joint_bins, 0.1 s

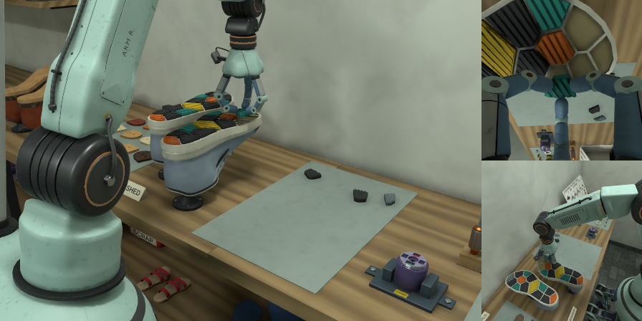R joints -18 13 96 -4 61 48, 443 141 188, 0 0 -100, 88 -47 0, 25, tips 0 -21 132, 17 10 132, -17 10 132. Torso joints 184. Base. Camera -301 -620 542, 63 66 -41, 72 -70 0

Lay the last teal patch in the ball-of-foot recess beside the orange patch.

128 128 129 128 127 128 18 128 128 128 128 128 128 128 128 128 128 128 128 128
